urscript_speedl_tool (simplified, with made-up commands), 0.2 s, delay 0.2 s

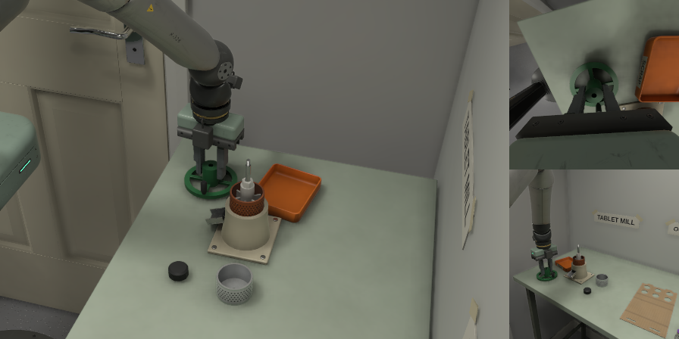R -54 770 985, 0 100 0, 93 0 -36, 31. Camera 806, 2 62 79, 100 -4 0

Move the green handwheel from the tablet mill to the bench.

speedl(in_tool([-0.002, -0.001, 0.003, 0.00, 0.00, 0.00]), a=5)
rq_move(255)
